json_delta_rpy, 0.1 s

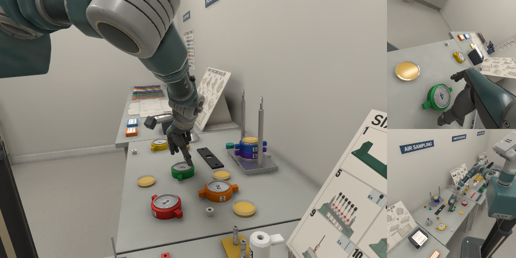R 386 -217 63, 17 -3 -98, 17 99 0, 96, tips 15 -10 123, 24 102 126, 7 104 125, -10 41 66, -22 40 60. Base. Camera -11 -833 388, 56 77 -31, 80 -60 -5

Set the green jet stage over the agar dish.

{"arm": {"position": {"x": -0.3, "y": 0.4, "z": -7.8}, "grip": 0.92, "thumb": {"thumb_x": 0.0, "thumb_y": 2.6, "thumb_z": 0.5}, "index": {"index_x": -0.1, "index_y": -2.4, "index_z": 0.3}, "middle": {"middle_x": 0.0, "middle_y": -2.6, "middle_z": 0.0}}}
